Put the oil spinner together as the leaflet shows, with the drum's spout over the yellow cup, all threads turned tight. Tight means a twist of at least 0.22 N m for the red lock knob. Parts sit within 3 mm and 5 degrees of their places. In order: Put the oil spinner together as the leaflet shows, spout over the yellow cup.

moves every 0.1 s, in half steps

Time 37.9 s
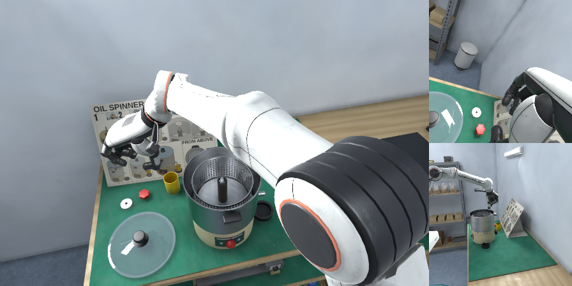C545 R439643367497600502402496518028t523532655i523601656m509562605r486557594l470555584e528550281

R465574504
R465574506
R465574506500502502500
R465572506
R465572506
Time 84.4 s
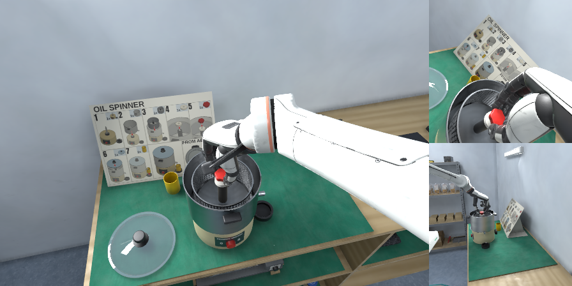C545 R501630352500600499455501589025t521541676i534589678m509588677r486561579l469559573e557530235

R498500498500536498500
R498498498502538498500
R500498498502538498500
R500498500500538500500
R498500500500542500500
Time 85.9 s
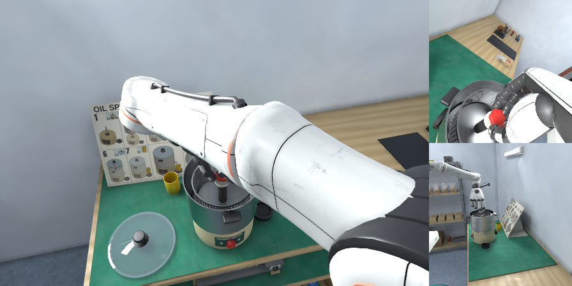C545 R501630352500600501600500508025t521541676i534589678m509588677r486561579l469559573e531540265

R501500504498608502500
R502500502498606502500t507527492i497485496m499490496
R502500502498606502500
R502500502498604502500
R504500502498600504500
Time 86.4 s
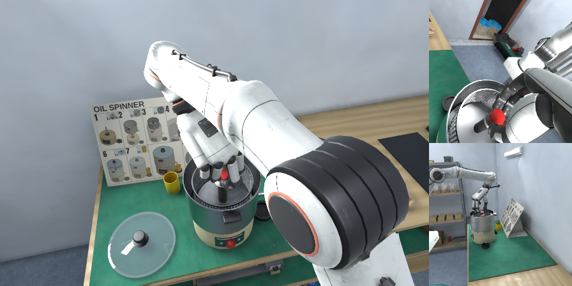C545 R500630352501600500559500420025t522542676i533590679m508588677r486561579l469559573e527554286

R504500501499588504500
R504500501500568502500
R504498501500542502500
hold
R504498499501504504500t504526492i498483494
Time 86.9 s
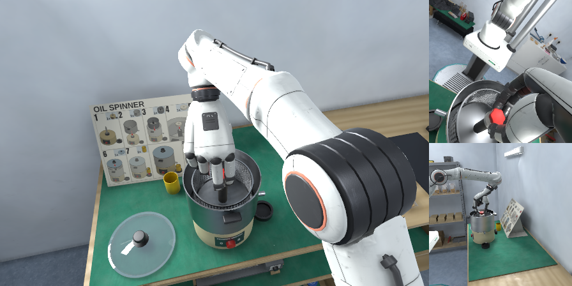C545 R500630352501600500510500401025t522542676i533590679m508588677r486561579l469559573e533556290

hold
hold
R504498501500500500500t504525492i497484495m500491496
Rt502512497i499492498m500496498
Rt500499500i501500500m500499500
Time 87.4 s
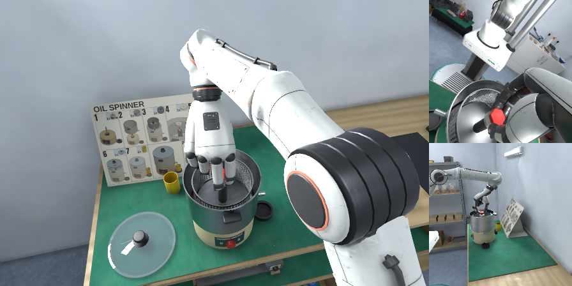C545 R500630352500600500509500400026t522542676i534590678m508588677r486561579l469559573e533555290

Rt500499500i500501500m500501500
Rt500499500i500501500m500501500
Rt500498500i499502500m500502500
Rt500497500i500503500m500503500
Rt500496500i500505499m500507500r500497504l501498505
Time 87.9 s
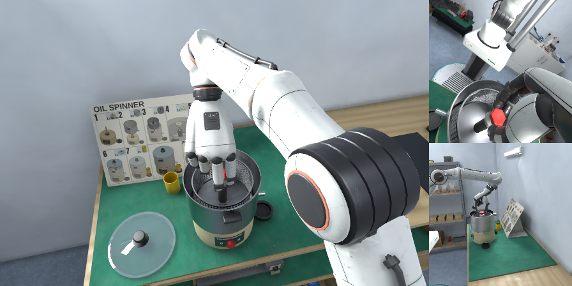C545 R501630352500600500510500400034t522538677i534594679m508592678r486560580l469559573e533555290

Rm501507500r500497509l500498504
Rt500499500i500502500m501504500r500497508l501497505
Rm501500500r500500503l501499506
R501498496500486500500i500499500m500499500r500500503
R502498498500464500500r500500503l500501504
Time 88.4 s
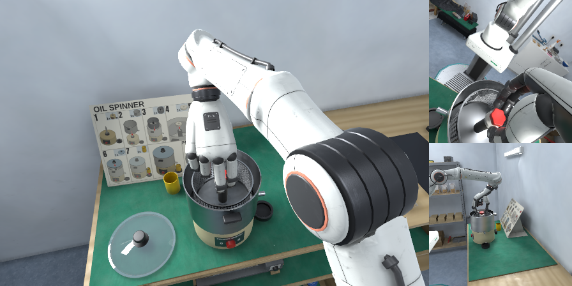C545 R501630352499600500518500402039t522536677i534597678m509597678r486557589l470556582e533555290

R500500498502438500500r500500503l500500503
R502500498502416500500r500500503
R501498496500404498500r500500503
R502498496501398496500
R502498496501394496500
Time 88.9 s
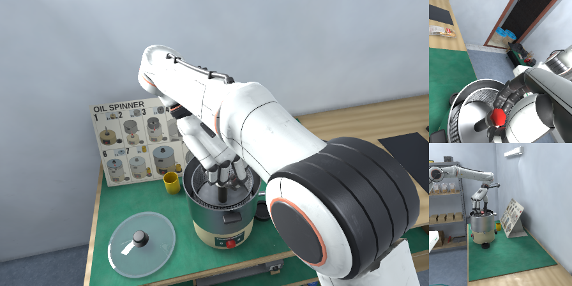C545 R500631352499600499586501448039t522536677i534597678m509597678r486557594l469556584e527551282

R502496498502394498500
R502496498502394498500
R502496498502394498500
R502496498504394499500
R502494496504398501500
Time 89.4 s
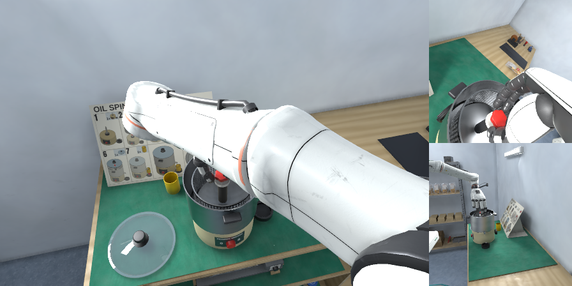C545 R501631353500600498589501545039t522536677i534597678m509597678r486557594l469556584e535537260

R502494496502398500500
R501496496502400500500
R501498496504406501500
R502496496504416502500
R504496497501424504500
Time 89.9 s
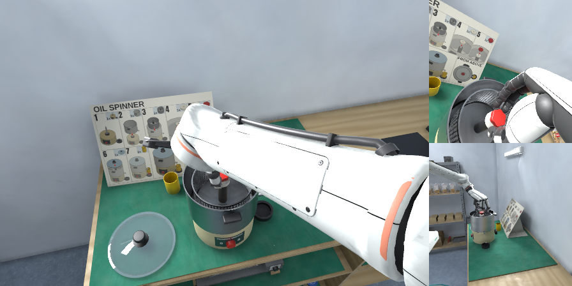C545 R500631352502600498522501598039t522536677i534597678m509597678r486557594l469556584e552530241

R504496499501432504500
R502496498504446502500
R502496498504458502500
R502498498502462502500
R504496501500462502500
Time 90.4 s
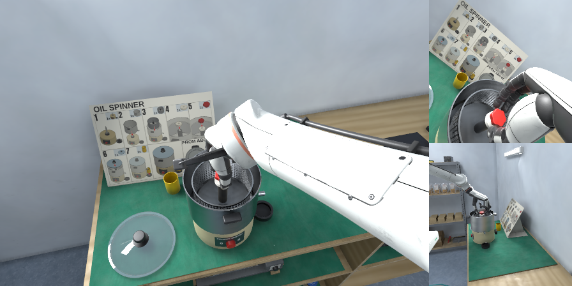C545 R500631352502600499475501597039t522536677i534597678m509597678r486557594l469556584e557529235

R504498501500462502500
R502498500501464504500
R502498498499464504500
R502498498500462502500
R502498500500464502500
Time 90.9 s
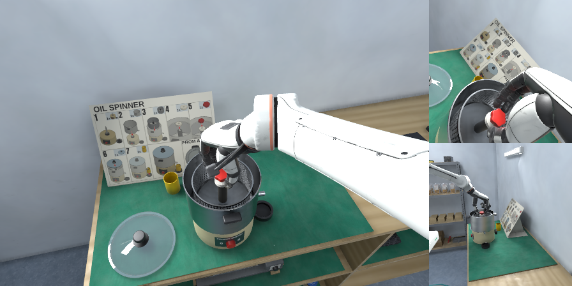C545 R501631352502600500443501582039t522536677i534597678m509597678r486557594l469556584e557530236

R502498500500464502500
R502498500500462502500
R502498500500458502500
R502498500500450502500
R502498500500446502500
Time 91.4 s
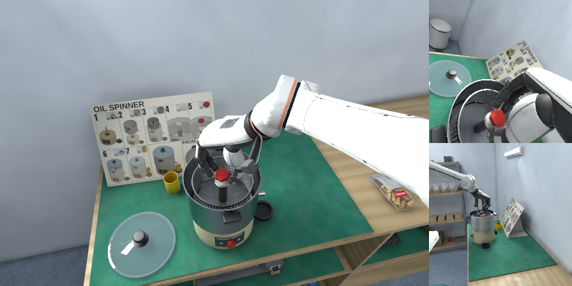C545 R501631352501600501414501551039t522536677i534597678m509597678r486557594l469556584e555530243

R502498500498444502500
R502498500498432502500
R502500500498420502500
R502500500498414500500
R504500501496406499500
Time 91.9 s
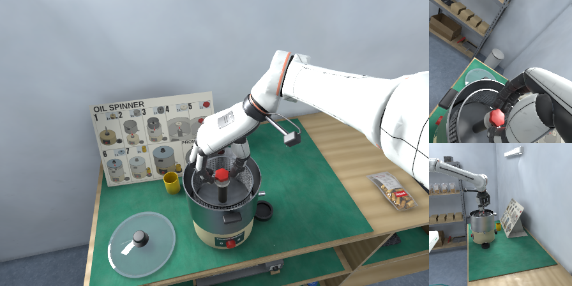C545 R501630352500600503402501481039t522536677i534597678m509597678r486557594l469556584e552535262

R502500500496410499500
R502500500496426499500
R502498498496452498500
R500500498496480498500
hold
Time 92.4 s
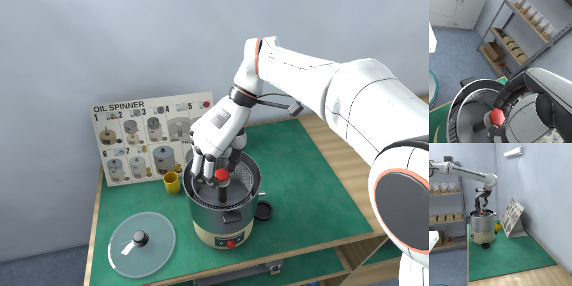C545 R500631352500600501422501437039t522536677i534597678m509597678r486557594l469556584e547543278

hold
hold
Rt500505500i500495500m500495500
hold
Rt500504500i500495500m500495500
Rt500499500i500495500m500495500
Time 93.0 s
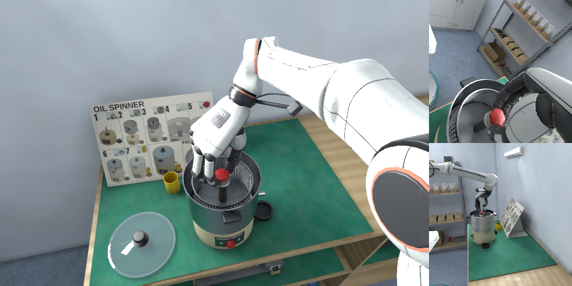C545 R500631352500600501422500438031t522540677i534592678m509592678r486557594l469556584e547543278

Ri499500500m500495500
Rm500495500
Rt500509498i499495499m500497498r500500499l501500499
R504498499t501518496i499490498m500493497r500500496l501500496
R504498499500510500500t501520495i499489497m500492496
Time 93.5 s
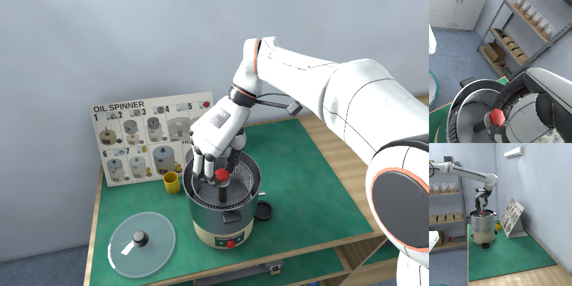C545 R500631352500600501422500438027t522541676i534590678m509589678r486557592l470556583e547543278

R502498498500530500500r500500496l501501496
R502498496500556500500i498489497m499490496r500500496l501501496
R502498496502580500500t503521494i498488497m499489496r500500496
R502498496502592502500t503526492i498486496m499488495r500501496l500501497
R502498496504592502500t504527492m499488495r500501496l500501497
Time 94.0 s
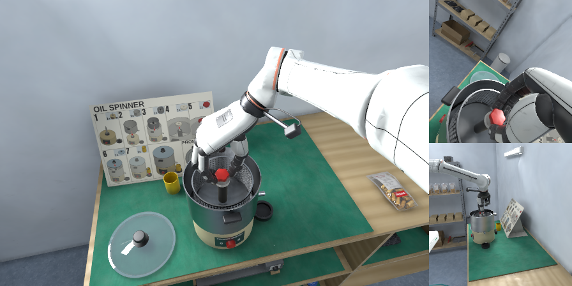C545 R501631352501600499400501491026t521541676i534589678m509588678r486557585l470557577e552535264

R502498496504588502500r500501496l500501497
R501498496504576501500m500488495r499501497l500501497
R501498496504562501500r499501497
R501498496504554501500
R501498496502554500500r500502499l500501499
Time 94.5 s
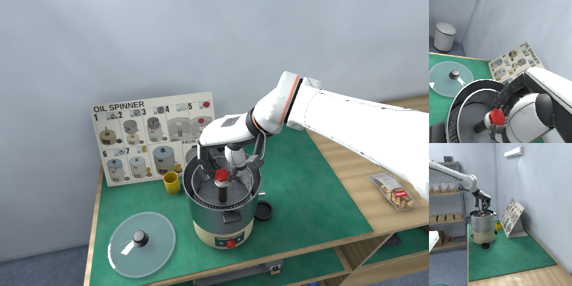C545 R501631352501600499417501556026t521541676i534589678m509588678r486558580l469559573e555530244

R501498496502548500500
R501498496502542498500
R499498496502538498500i497486495r499502499
R498498498502536500500
R500498498502536500500
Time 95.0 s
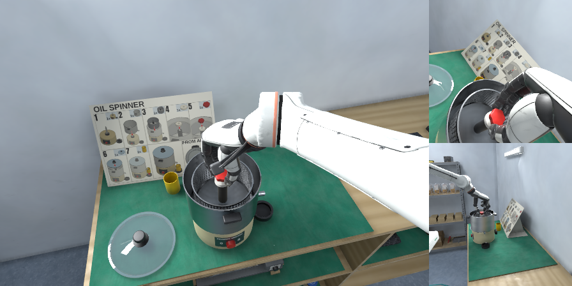C545 R501631352500600499447501584026t520541676i533589678m509588677r485561579l469560572e556530237

R500498498502536498500
R498498498502538498500
R498498498500538498500t505527491
R500498498500538500500
R500498498502538500500
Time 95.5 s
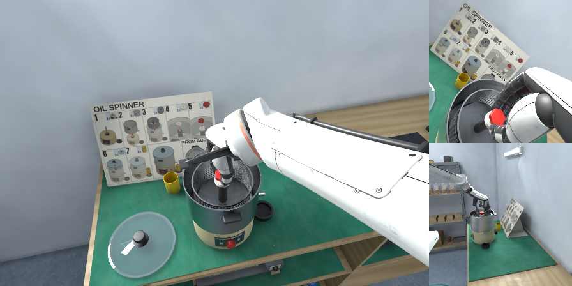C545 R501631352500600499480501598026t521541676i533589678m509588677r485561579l469560572e557529235

R498498500502538498500
R498498500500546498500
R498498500500560498500
R498498500500568498500
R498498502500578498500
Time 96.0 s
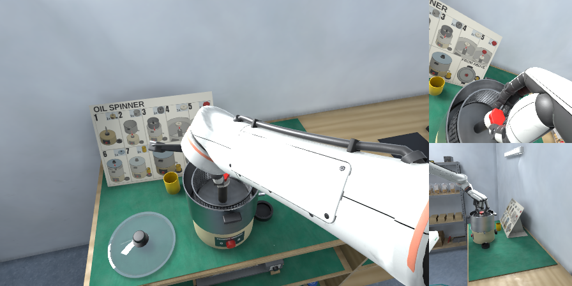C545 R501631352500600500529500596026t521541676i533589678m509588678r485561579l469560572e553530240

R498498502500588500500
R498498502498596500500
R500498502498600498500
R500498502498602498500
R500498502498604500500
